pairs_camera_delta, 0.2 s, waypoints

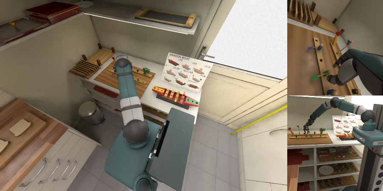R -227 -270 1120, 0 57 82, -23 -80 56, 18, tips 15 24 124, 15 69 125, 6 44 74. Base. Head -65 55. Camera 1671, 0 -57 -82

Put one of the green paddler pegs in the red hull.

position x=+0 y=+11 z=+18 rotation rx=+0.0 ry=+0.1 rz=+0.0 grip=-1 thumb thumb_x=+0 thumb_y=+0 thumb_z=+0 index index_x=+0 index_y=+0 index_z=+0 middle middle_x=+0 middle_y=-1 middle_z=-1 | base forward=+0 left=+0 turn_left=+0.0
